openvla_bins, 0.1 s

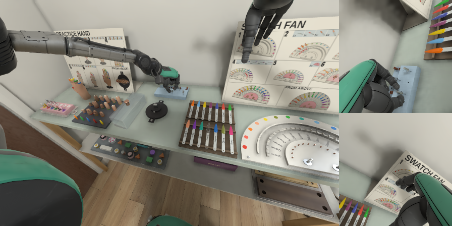R 214 -178 349, 10 69 71, 40 -68 61, 96, tips 15 -12 123, 21 106 124, 4 106 125, -13 107 122, -28 104 102. L 13 -116 608, 8 54 84, -87 45 -20, 5, tips 15 -33 125, 15 -61 126, 7 -43 74, -10 -41 66, -22 -39 59. Camera 403, -10 -69 -71

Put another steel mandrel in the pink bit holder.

128 128 128 128 128 128 255 128 128 128 128 128 128 128 128 128 128 128 128 128 128 128 128 128 128 128 128 128 13 128 128 128 128 128 128 128 128 128 128 128 128 128 128 128
